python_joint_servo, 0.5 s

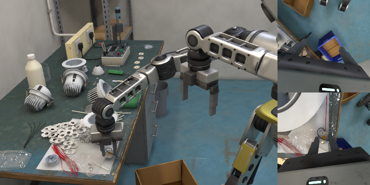R joints 76 26 -87 35 79 -83 -49, 585 -332 32, -7 -12 -99, -87 50 0, 32. L joints 107 3 -85 82 -74 98 -99, 399 -61 292, 0 0 -100, 0 100 0, 110. Torso joints 375. Camera 1018 570 796, -48 -74 -46, -82 57 -6
right.servo_j([1.325, 0.453, -1.511, 0.616, 1.375, -1.450, -0.863])
right.gripper.move(0.032)
left.servo_j([1.869, 0.050, -1.485, 1.427, -1.288, 1.709, -1.731])
left.gripper.move(0.110)
torso.move(0.375)

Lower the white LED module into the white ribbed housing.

right.servo_j([1.482, 0.524, -1.538, 0.760, 1.427, -1.601, -0.808])
right.gripper.move(0.026)
left.servo_j([1.869, 0.049, -1.485, 1.427, -1.287, 1.709, -1.731])
